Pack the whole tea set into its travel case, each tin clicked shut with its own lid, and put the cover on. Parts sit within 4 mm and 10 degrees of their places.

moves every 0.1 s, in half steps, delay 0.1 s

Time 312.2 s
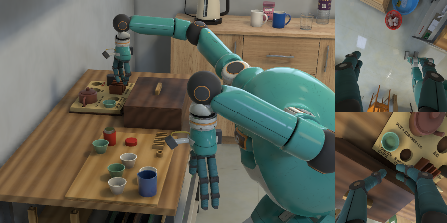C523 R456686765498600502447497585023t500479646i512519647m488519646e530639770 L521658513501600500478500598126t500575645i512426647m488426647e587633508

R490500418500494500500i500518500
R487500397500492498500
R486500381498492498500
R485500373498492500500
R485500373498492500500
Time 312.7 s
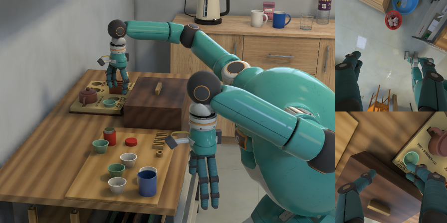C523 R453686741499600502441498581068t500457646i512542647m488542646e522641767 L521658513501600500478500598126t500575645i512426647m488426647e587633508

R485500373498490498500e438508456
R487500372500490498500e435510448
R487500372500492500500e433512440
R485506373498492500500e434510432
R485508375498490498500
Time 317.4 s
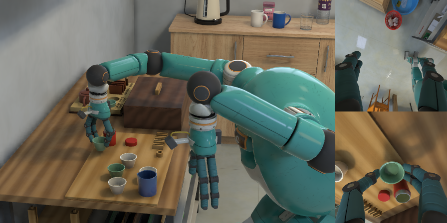C523 R445704666500600501427500568045t500469645i512531646m488532646e487654726 L521658513501600500478500598126t500575645i512426647m488426647e587633508

R501418540
R498422575
R497442604
R495464618500500500500e540480570
R496480622e544484570
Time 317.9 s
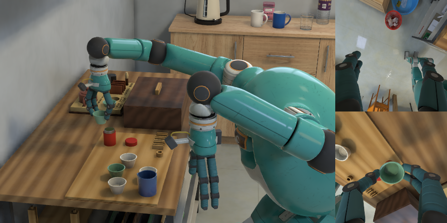C523 R444684680500600500427500568045t500469645i512531646m488532646e491646734 L521658513501600500478500598126t500575645i512426647m488426647e587633508

R498486622e545488563
R496494622
R496498624
R497500626
R496504624
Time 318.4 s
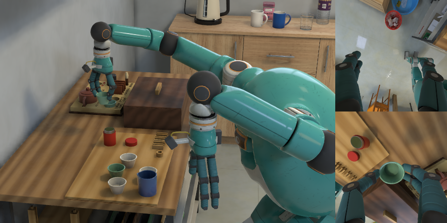C523 R443681714500600500427500568045t500469645i512531646m488532646e504643752 L521658513501600500478500598126t500575645i512426647m488426647e587633508

R496510622
R495518618
R496528612e526498522
R498538596
R499548569
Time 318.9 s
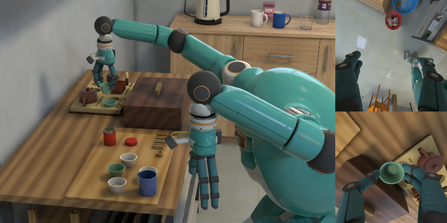C523 R442685747500600500427500568045t500469645i512531646m488532646e513643761 L521658513501600500478500598126t500575645i512426647m488426647e587633508

R499550541
R497540519
R499526506
R500512500
hold
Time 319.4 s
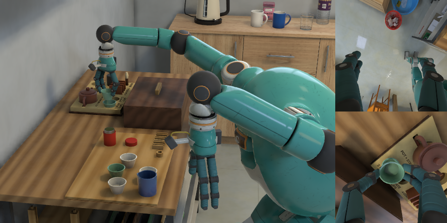C523 R441696758500600500427500568045t500469645i512531646m488532646e515646763 L521658513501600500478500598126t500575645i512426647m488426647e587633508

R500500498
hold
hold
hold
R505504503
R507508505
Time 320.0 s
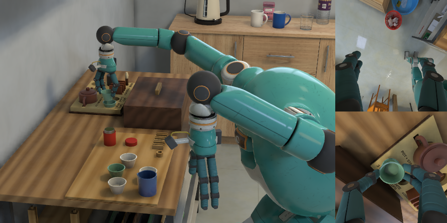C523 R441696758500600500427500568045t500469645i512531646m488532646e515646763 L521658513501600500478500598126t500575645i512426647m488426647e587633508

R507514505
R504520501
R502522500
R500522500
R500518500
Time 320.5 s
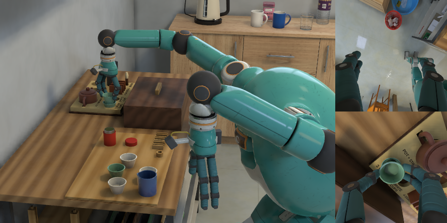C523 R443700759500600500427500568045t500469645i512531646m488532646e517646764 L521658513501600500478500598126t500575645i512426647m488426647e587633508

R500516500
R500512502
R500508500
hold
hold
